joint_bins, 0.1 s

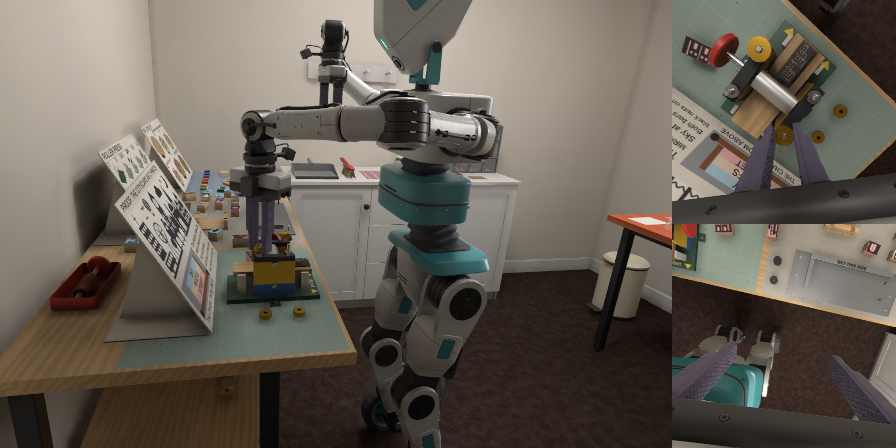R joints 138 56 -90 125 -44 106 -105, 262 -216 1196, 0 0 -100, 0 -100 0, 128. L joints 100 35 -103 84 99 -84 -89, 528 198 970, 0 0 -100, -69 72 0, 25. Torso joints 396. Base. Camera 655 1122 1327, -29 -91 -31, -96 29 5

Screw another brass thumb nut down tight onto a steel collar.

128 128 128 128 128 128 128 255 125 128 132 127 126 126 82 0 128 128 128 128
